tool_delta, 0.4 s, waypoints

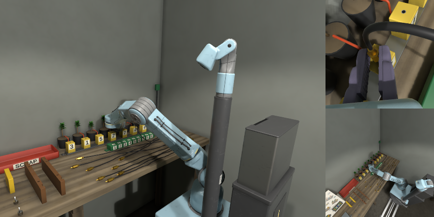R -237 422 1229, 16 45 88, 98 0 -17, 13. Base. Camera 510, 1 23 97, 100 -5 0

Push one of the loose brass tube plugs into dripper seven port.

R480500511500497500487 B500500500
